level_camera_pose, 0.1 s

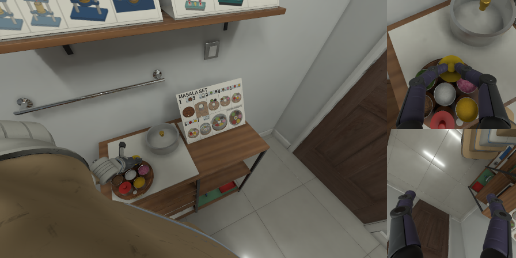R 492 291 -54, 0 100 0, -84 0 55, 126, tips 0 -74 146, 0 74 147. L -284 639 364, 1 78 62, 100 0 -2, 10, tips 0 13 146, 0 -14 146. Base. Head 33 49. Camera 758, 0 76 65, 100 0 0
R623573237500600500416500555126t500500500i500500500 L429660341501578562600500498010t500500500i500500500 B500500500 E500500

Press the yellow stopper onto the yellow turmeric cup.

R623573236 L433660329500578563600500500000t500487495i500518492
